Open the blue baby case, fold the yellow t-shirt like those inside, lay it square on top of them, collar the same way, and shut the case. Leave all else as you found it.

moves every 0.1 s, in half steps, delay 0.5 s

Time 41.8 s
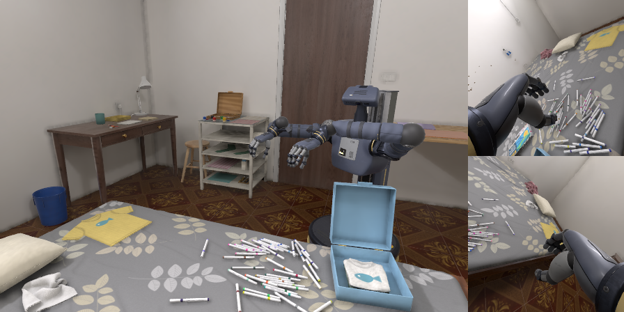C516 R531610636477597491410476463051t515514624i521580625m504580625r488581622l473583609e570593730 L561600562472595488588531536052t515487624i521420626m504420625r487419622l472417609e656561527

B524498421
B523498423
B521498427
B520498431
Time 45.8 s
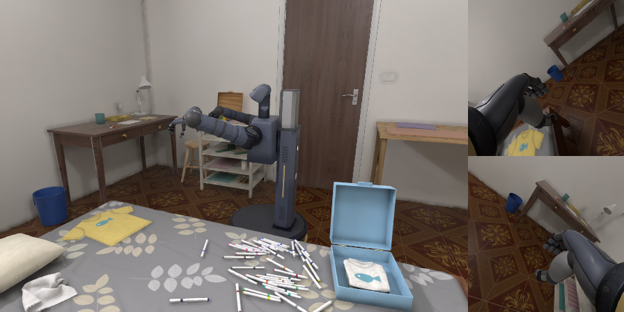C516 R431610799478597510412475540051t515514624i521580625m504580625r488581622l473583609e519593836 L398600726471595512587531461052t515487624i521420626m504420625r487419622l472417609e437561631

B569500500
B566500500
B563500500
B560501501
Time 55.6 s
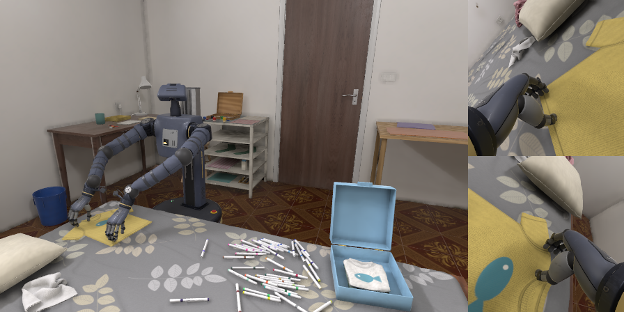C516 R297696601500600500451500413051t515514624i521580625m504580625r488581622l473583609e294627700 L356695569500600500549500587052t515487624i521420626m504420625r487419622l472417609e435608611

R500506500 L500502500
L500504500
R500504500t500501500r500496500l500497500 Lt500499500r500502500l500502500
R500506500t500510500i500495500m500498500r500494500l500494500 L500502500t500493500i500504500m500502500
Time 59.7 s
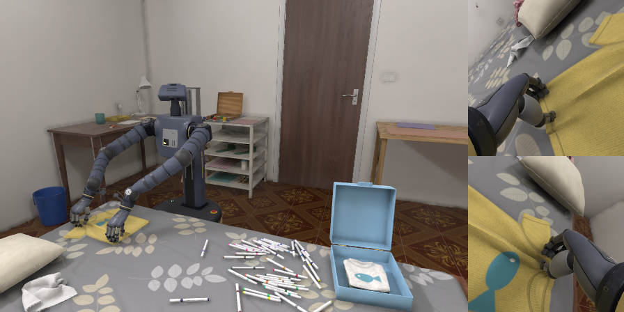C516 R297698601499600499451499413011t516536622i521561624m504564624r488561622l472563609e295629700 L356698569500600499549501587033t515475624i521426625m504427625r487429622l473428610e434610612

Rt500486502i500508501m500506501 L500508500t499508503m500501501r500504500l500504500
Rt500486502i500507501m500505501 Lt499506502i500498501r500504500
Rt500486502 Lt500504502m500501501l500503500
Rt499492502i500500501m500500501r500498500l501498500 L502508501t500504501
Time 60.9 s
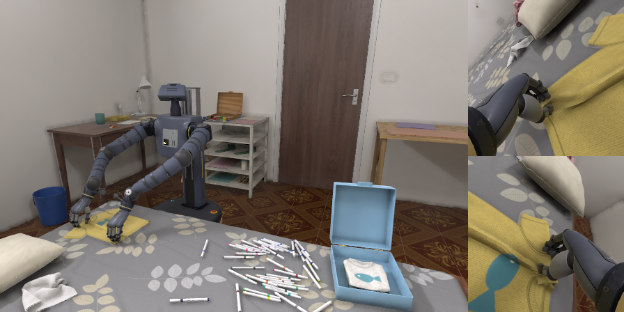C516 R297698601499600499451499413027t515529623i521571625m504571625r488568622l473570609e295628700 L355698569500600499549501587016t515467623i521437624m504435625r487437622l472435610e434610612

Rt500495501i500501500r500501500l500501500 L500508500t500499500i500499500
R500512503t500493502i500501500m500501501r500503500l500503500 L500506500t501490498i500505499m500502499r500506500l500505500
Rt500491501i500502500r500504500l500504500 Lt502479495i499510498m500505499
Rt500491502 Lt503470489i499516496m500508498
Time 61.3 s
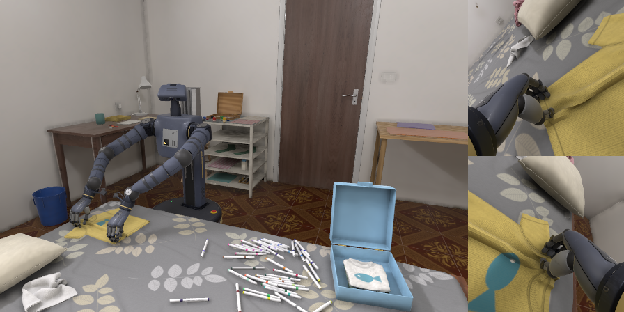C516 R297698601499600499451498413013t516538622i521566625m504567624r488565622l473567609e295629700 L356698569500600499549501587028t515475624i521432625m504431625r487429622l472428609e435610612

Rt500490502i500502501l500502500 L500506500t502480492r500502499l500502500
R502510504t499490502m500502501 Lt500496499i500505499m500504500r500503500l500504500
Rt499490502i500503501 L500506500t500503502i500502500m500501501r500503500
R500510503t499490502m499502501 Lt499506503i500501500r500503500l500503500
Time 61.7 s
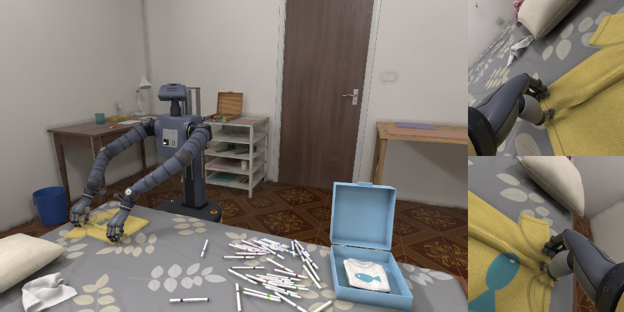C516 R297698601499600499451498413017t515534623i521566625m504567625r488565622l472567609e295629700 L356698569500600499549501587027t515473624i521432625m504430625r487433622l472431609e434610612

Rt500490502 L500508500t499507503i500500501m500500501r500503500l500503500
Rt500490501m500502500 Lt499507503i500499501
Rt500490501m500502500 Lt500506502m500499501
Rt500496501i500501500m501500500r500497500l500496500 Li501498501r500501500
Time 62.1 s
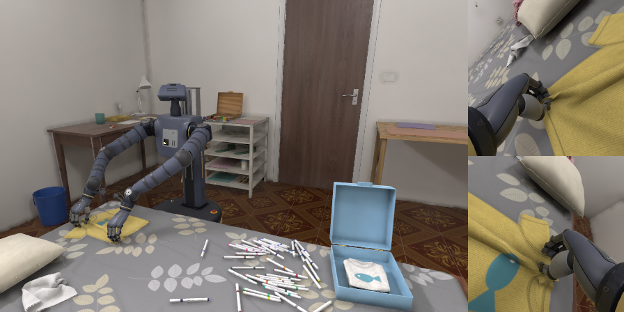C516 R297698601499600499451499413022t515529624i521567625m504567625r488568622l472570609e295628700 L356698569500600499549501587000t517454619i520440623m504437623r487438622l472436609e434610612

Rt500508498i500496499m500497499r500494500l500494500 Lt500505501i501497501m500498501r500499500l500499500
Rt502519494i500490497m500494498l500494500 Lt499508502i500495501m500497501r500495500l500495500
Rt503529489i499485495m500491497 Lt499509502i500493501m500496501r500493500l500493500
Rt502522492i499488497m500494498 L502508501t499510502
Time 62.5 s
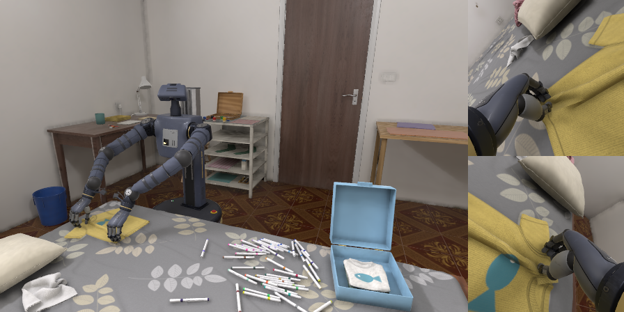C516 R297698601499600499451499413026t515527624i521568625m504568625r488568622l472570609e295628699 L355698569500600499549501587006t516461622i520441624m504438624r487441622l472439609e434610612

Rt500507498i500495499m500497500r500498500l500499500 Lt499511502i501493502m500496502
R500508503t500501501i500497500m500499501r500497500l500498500 Lt500511502i501493502m500496502
R499510502t500498502i500498500r500497500l500497500 Lt500510502
Rt499495502i500499500r500497500l500497500 L500508500t500509501i500494501
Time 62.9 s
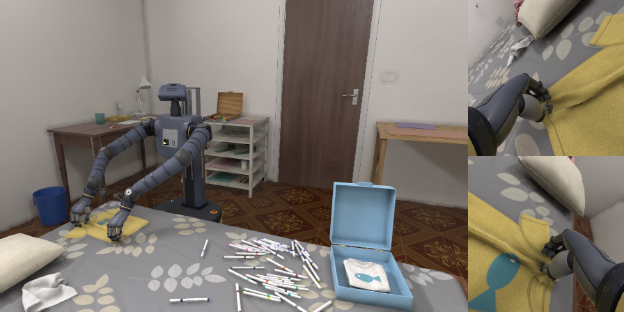C516 R297699601499600499451499413002t517544619i521559623m504562623r488562622l472564609e295629700 L355698569500600499549501587010t515464623i521440624m504437624r487437622l472435609e434610612

Rt499495502i500500501r500497500l500497500 Lt500508501m500497501
R500512503t499495502m500500501 Lt500504501i500497501m500499501r500502500l501502500
Rt499495502i500502501m500501501r500501500l500501500 Lt501489498i500505499m500502499r500506500l501505500
Rt499492502i501504501m500503501r500505500l500505500 Lt502475493i499512497m500506498
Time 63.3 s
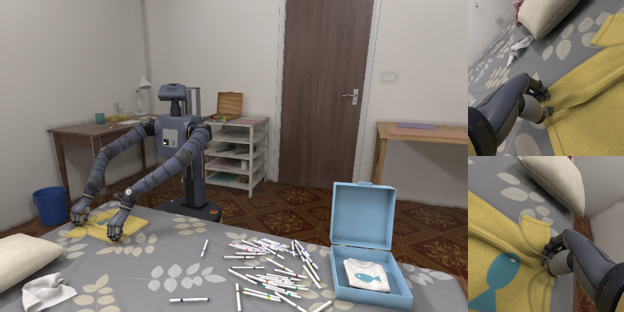C516 R297698601499600499451499413001t517544620i520559624m504561624r488560622l472562609e295629700 L356698569500600499549501587020t515471624i521435625m504435625r487434622l472432609e435610612

Rt499490502i501505501m500504501r500507500l500507500 Lt504464485i499519493m500510496
R500512503t499490502i501506501 Lt503477489i499514495r500502500l500502500
Rt499489503i500506502m500504502 Lt501491496i500508497m500504499r500502500l500503500
Rt499489503i500506502 L501506498t501499500i500505499m500500501
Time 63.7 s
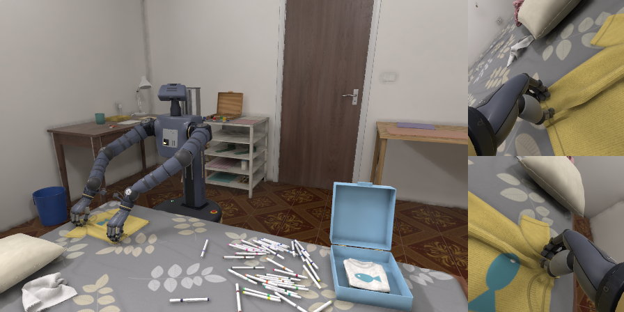C516 R297698601499600499451498413004t516540622i520558624m504560624r488557622l472559609e295629700 L355698569500600499549501587022t515472624i521434625m504435625r487436622l473434609e434610612

R500512503t499488503i500506502m500504502 L501508498t500503502i500503500m500499502r500502500l500502500
Rt500494502i500503501m500501501r500497500l500497500 Lt500504502l500502500
Rt500503499i500498499m500498499r500494500l500493500 Lt500505502i500501500m500498501r500500499l500500501
R502512504t501510497i500494498m500496499r500494500 Lt500508503i500498501m500497501r500497500l500497500
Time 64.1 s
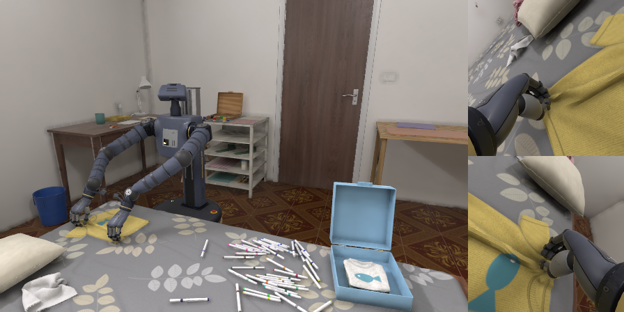C516 R297698601499600499451499413010t515536623i521561624m504562624r488564622l472566609e295629700 L355698569500600499549501587000t516453619i520441623m504442623r487441622l473439609e434610612

Rt501513496i500493498m500496498 Lt499510503i500497501m500496501r500495500l500495500
Rt502515495i500492498m500496499 Lt499506502i500499501m500498501r500498500l500498500
Rt503521490i499487496m500494498 Lt500497500m500500501r500504500l500504500
Rt503523488i499485494m500492497r500499500 Lt501489497i500503499m500502500
R500510503t503519490i499486495m500494498r500498500l501499500 L502508501t502482494i500507498m500504499
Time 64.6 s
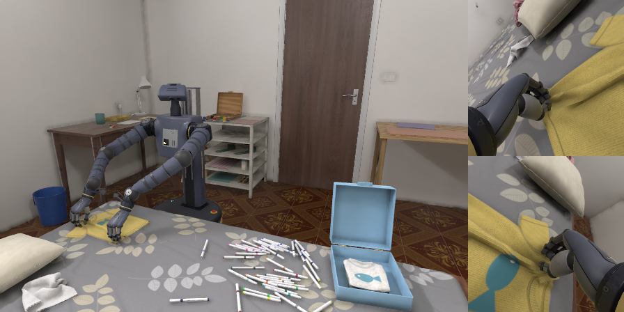C516 R297698601499600499451499413013t515534624i521562625m504562625r488560622l472562609e295629700 L355698569500600499549501587001t516458621i521442624m504442624r487442621l473440609e434610612

Rt503522488i500484494m501493497l501498500 Lt502483493i500509497m500505498r500502500l500502500
R499512502t503522488r500498500 Lt503481491i499512496m500506498r500502500
Rt504526485i499481492m501492497l500498500 Lt503477487i499515494m500507497l500502500
R502512501t504529482i498479491m500491496r500498500 Lt505469481i499520491m501509496
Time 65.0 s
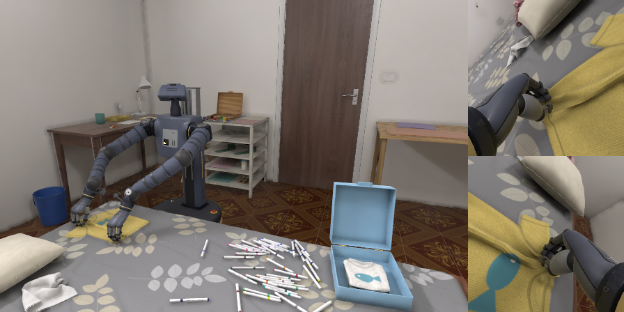C516 R297698601499600499451499413000t516545620i521558624m504558624r488558622l472559609e295629700 L355698569500600499549501587005t515461623i521442624m504441624r487442622l472440609e434610612

Rt505530481 Lt505468480i499521491m501509496r500501500
Ri500478490m500490496l500499500 Lr500501500l500501500
R496510505i502477490 Lt504468479i496522490m500509496r500502500l500501500
Rt507530481r500499500l500499500 Li493520491l500502500
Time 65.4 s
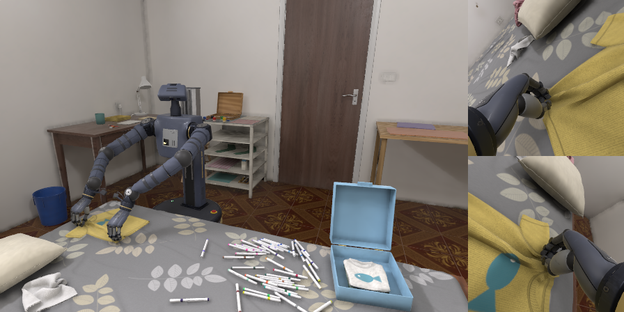C516 R297698601499600499451499413000t516547620i522558624m505556623r488555622l473557609e295629700 L355698569500600499549501587000t516455622i521442624m504445624r487445622l472443609e434610612

R499512502m502489495l500498500 Lm500510496r500502500
Rt505528482i497477489r500498500 Lt506470480i496521490
Rm501489495l500498500 Li498522490
Li498523489l500501500
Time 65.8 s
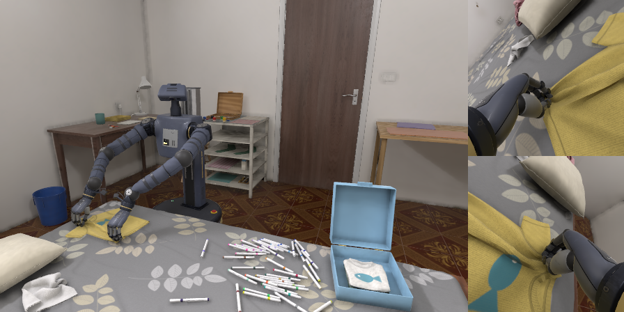C516 R298698601499600499451499413000t514548620i518558625m503556624r488554622l473556609e295629700 L356698568500600499548501587000t517451620i527444624m505446623r487446622l472444609e435610612

Lt508470480
Rm502488495r500499500 L505510497r500501500
Lt507469480m502511495
hold
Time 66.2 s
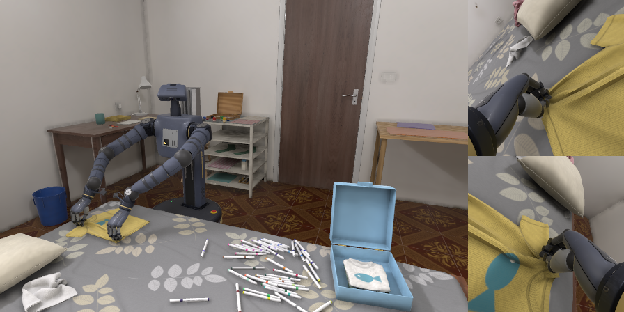C516 R297698601499600499451499413000t517554618i523554624m504556624r488552622l472554609e295629700 L355698569499600500549501587000t513451620i520443625m503446624r487448622l472446609e434610612

hold
hold
hold
R503504503 L503504500
R503496503503500497500 L503496500
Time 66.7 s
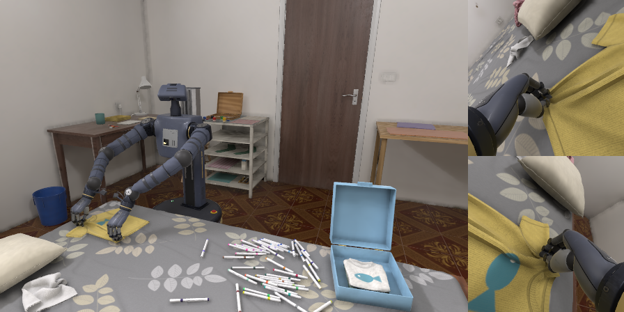C516 R297698601499600499451499413000t516554618i524554624m504556625r488551622l472553609e295629700 L355698569499600499549501587000t515451620i523443625m503446625r487449622l472447609e435610612

R502484501 L503484500501500498500
R500472503 L503470500
R502460504 L502458501
R502456504 L500456503
R503456503 L500454503
R503456503500498500500 L503456503499500502500e514466493
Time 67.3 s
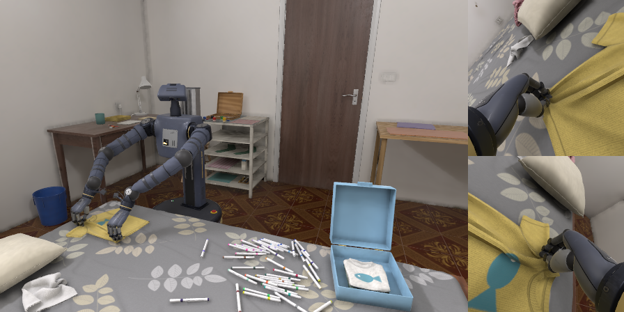C516 R297697602500600500451500413000t517554618i524554624m504556625r488551622l472553609e294628700 L356697569500600500549500587000t515450620i523443625m503445625r487449622l472447609e435609612

R500454503499498502500 L503456503e511468494
R499454504499500502500 L502456504497500500500
R502456504499500502500 L502456504497500500500
R503456503497500500500 L502456504
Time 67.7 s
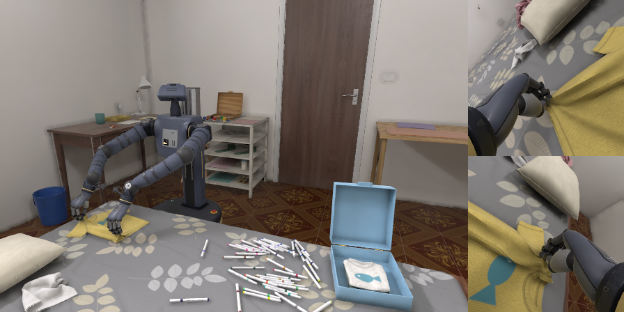C516 R298688602500600500451500413000t517554618i524554624m504556625r488551622l472553609e291625701 L356688570500600500549500587000t515450620i523443625m503445625r487449622l472447609e438604610

R503456503497500500500e488478505 L500456503499500502500
R502456501499500502500 L502456501497500503500
R499454502499500502500 L502456501
R500456500499500502500 L502456501497500500500
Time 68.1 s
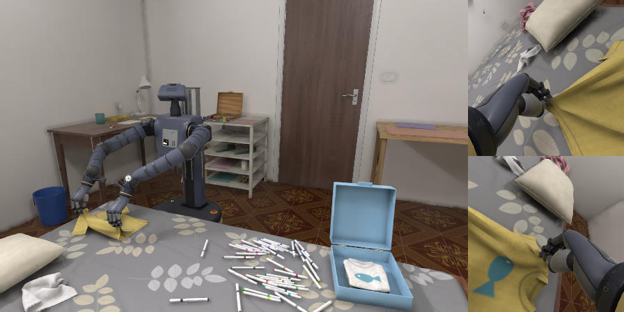C516 R298680603499600499451499413000t517554618i524554624m504556625r488551622l472553609e289622703 L356679570499600498549502587000t515450620i523443625m503445625r487449622l472447609e441599609

R500456500496500502500 L500456500497500500500e510470501
R501456498 L498454499e507470501
R498456499499500502500 L498454496497500503500e507472501
R498454496497500503500 L498456496496500502500e507478501
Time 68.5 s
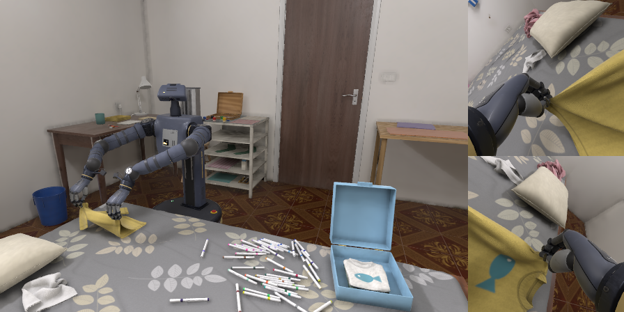C516 R298669603498600497451497413000t517554618i524554624m504556625r488551622l472553609e286617704 L357669571498600497549504587000t515450620i523443625m503445625r487449622l472447609e444593609

R497456495496500502500 L498456496496500502500e507480501
R495454493496500502500 L495456496
R495454493 L495454493496500502500
R495456493499500502500 L497456492
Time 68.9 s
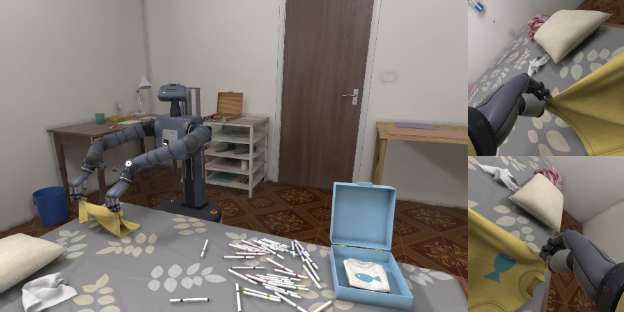C516 R298659603497600495451494413000t517554618i524554624m504556625r488551622l472553609e285613704 L356659570497600494549506587000t515450620i523443625m503445625r487449622l472447609e446587609

R495456493496500502500 L497456492497500503500
R497456492496500502500 L497456492497500503500
R495456490496500502500 L495458490496500502500
R494458489497500503500 L494458489e496476505
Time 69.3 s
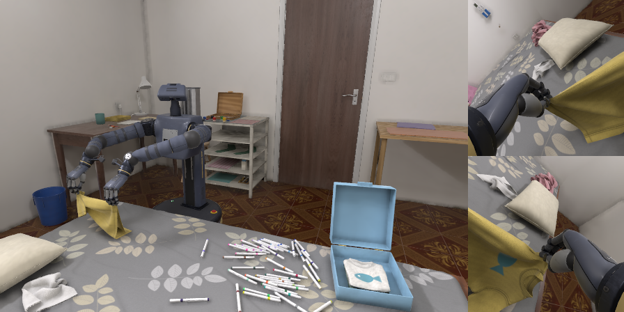C516 R297649602496600492452491413000t517554618i524554624m504556625r488551622l472553609e284609703 L356649569496600492549509587000t515450620i523443625m503445625r487449622l472447609e447583609

R494460489e501476493 L492460491497500500500
R494460489497500500500e501478493 L494458489496500502500
R492462485496500502500e504482490 L493460486
R490462481e506480487 L489462482499500502500
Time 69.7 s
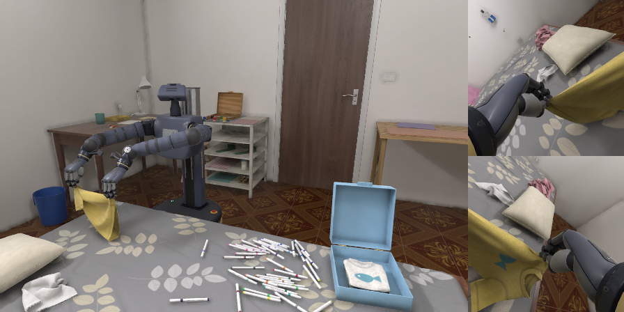C516 R296640600495599490452488413000t517554618i524554624m504556625r488551622l472553609e284606702 L355640567494599489548512587000t515450620i523443625m503445625r487449622l472447609e448579609

R489462479499500502500 L487462481
R486462480499500502500 L489464479497500500500
R489466479 L489466479496500502500
R490472481497500500500 L489472482
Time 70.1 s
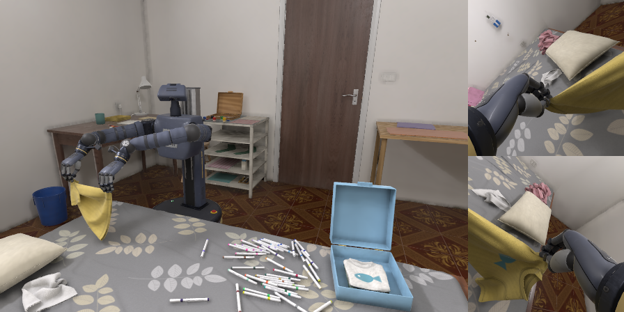C516 R294631597493599488452486414000t517554618i524554624m504556625r488551622l472553609e285601700 L353631564493599487548514587000t515450620i523443625m503445625r487449622l472447609e447575610

R492478485 L492478485499500502500
R495484490499500502500 L494484489
hold
R498498499
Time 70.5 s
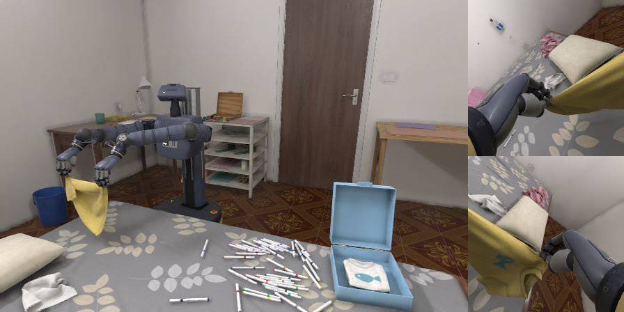C516 R292624592493599487452485414000t517554618i524554624m504556625r488551622l472553609e287597697 L351623560493599486548516586000t515450620i523443625m503445625r487449622l472447609e444573611

L500500500
hold
hold
hold
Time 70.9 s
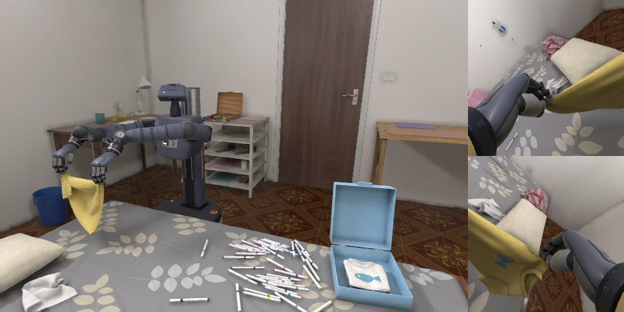C516 R291620590492599486452484414000t517554618i524554624m504556625r488551622l472553609e288595695 L349620557492599486548516586000t515450620i523443625m503445625r487449622l472447609e442573611

hold
hold
hold
hold
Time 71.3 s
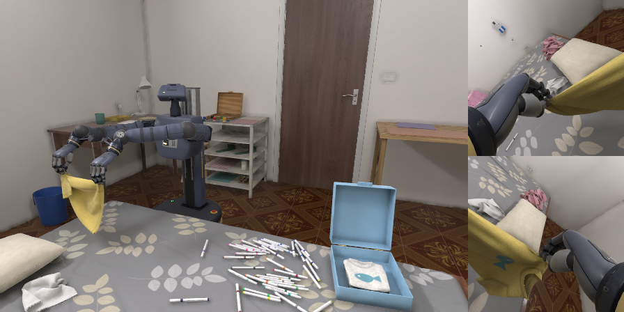C516 R291620590492599486452484414000t517554618i524554624m504556625r488551622l472553609e288595695 L349620557492599485548517586000t515450620i523443625m503445625r487449622l472447609e442573611

hold
hold
hold
hold
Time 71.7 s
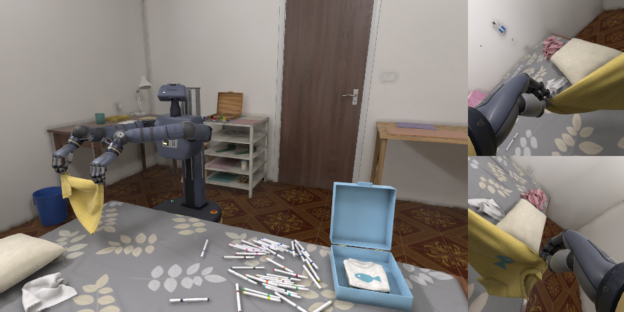C516 R291620590492599486452484414000t517554618i524554624m504556625r488551622l472553609e288595695 L349620557492599485548517586000t515450620i523443625m503445625r487449622l472447609e442573611

hold
hold
hold
hold
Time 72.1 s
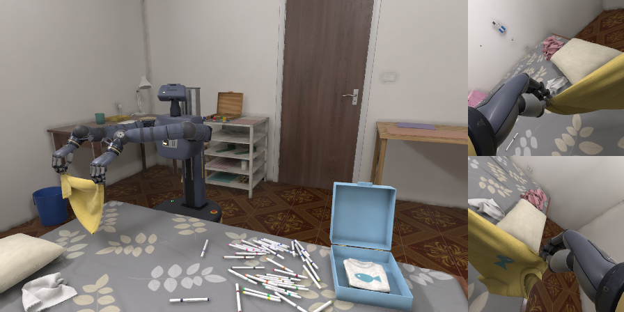C516 R291620590492599486452484414000t517554618i524554624m504556625r488551622l472553609e288595695 L349620557492599485548517586000t515450620i523443625m503445625r487449622l472447609e442573611

hold
hold
hold
R497500492 L495500490
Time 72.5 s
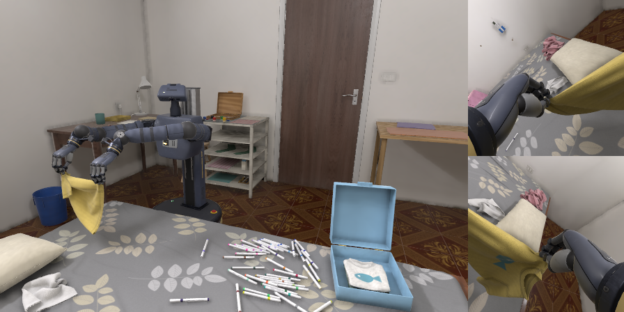C516 R291620590492599486452484414000t517554618i524554624m504556625r488551622l472553609e288595695 L349620557492599485548517586000t515450620i523443625m503445625r487449622l472447609e442573611

R489502482499500502500 L490502481499500502500
R485506471496500502500 L484506473
R482508466496502502500 L481508467496500502500
R482512469495502503500 L481512467495500503500e469510502
R486514477495500503500 L486516474495500503500
R495520490495500503500 L494520489
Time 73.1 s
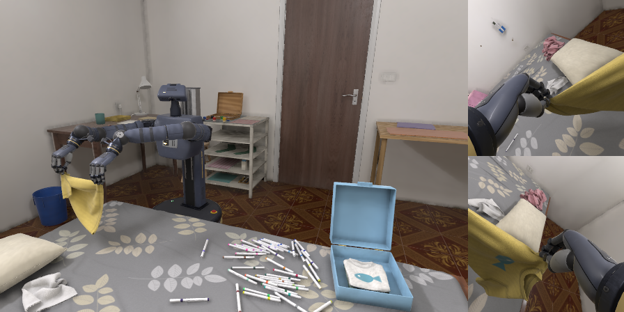C516 R290620588492599486452484414000t517554618i524554624m504556625r488551622l472553609e289595693 L348620555492599485548517586000t515450620i523443625m503445625r487449622l472447609e440574611

R503526503 L502524501496500502500
R511532518496500502500 L508530515495500503500
R514536526496500502500 L514536526
R515534532496500502500 L518536531496500502500
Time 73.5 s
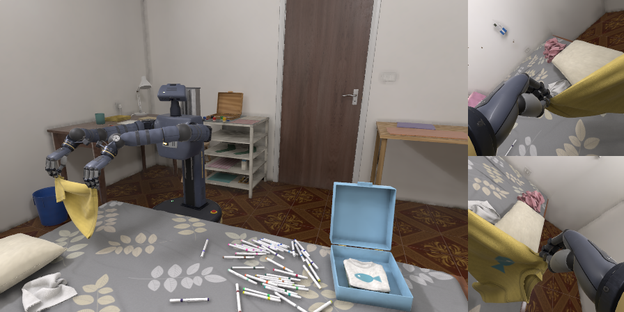C516 R286623582490598483452480415000t516554618i524554624m504556625r488551622l472553609e292596690 L344623549490598483548520585000t515450620i523443625m503445625r487449622l472447609e435576612

R518530531496500502500e478516534 L519532530496500502500
R519526533495500503500 L519526533497500503500
R521522534495500503500 L521520534495500503500
R521518537496500502500 L521518537495500503500e530502497
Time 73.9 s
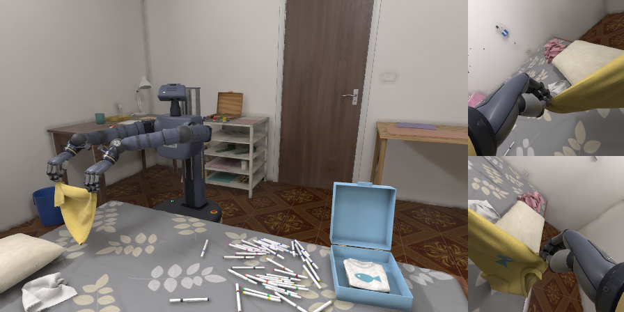C516 R288630584489597480452477415000t516554618i524554624m504556625r488551622l472553609e290601694 L345629551489597480548523585000t515450620i523443625m503445625r487449622l472447609e438578611

R521516537496500502500 L519518538495500503500e528500498
R521516537495500503500 L521516537495500503500e528502498
R521520537495500503500 L522518535495500503500
R519522536495500503500 L519522536495500503500
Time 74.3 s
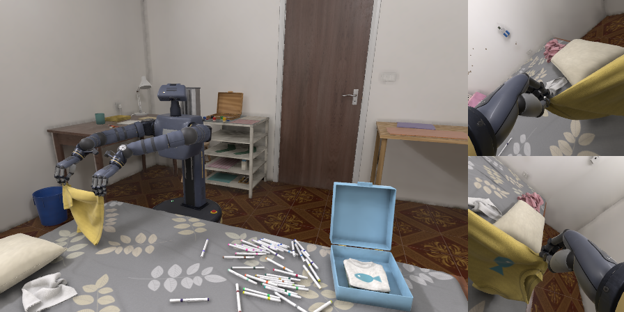C516 R292635591486596476453472416000t516554618i524554624m504556625r488551622l472553609e285605700 L350635558487596476547527584000t515450620i523443625m503446625r487449622l472447609e445580609

R518524534493500505500 L518524534493502505500
R519524533493500505500 L519524533493500505500
R520526531493500505500 L519524533493500505500
R518526531493500505500 L518526531492500503500e514516499
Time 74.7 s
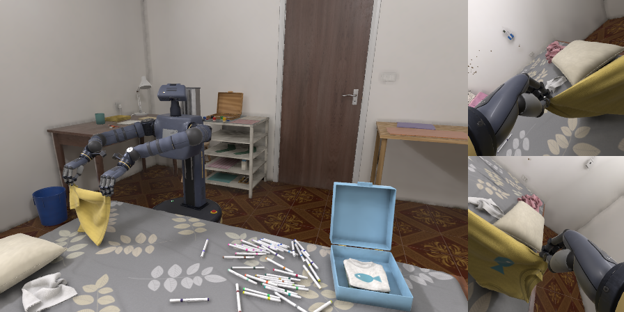C516 R296639599484595472453468418000t516554618i524554624m504556625r488551622l472553609e282609707 L354639566484595472546532583000t515450620i523443625m503446625r487449622l472447609e451581609

R518526531492500503500 L518528531492500503500e511516499
R518528531492500503500 L518528531492500503500
R518530531493500505500e496516523 L518530531493500505500
R518530531493500505500 L519532530493500505500
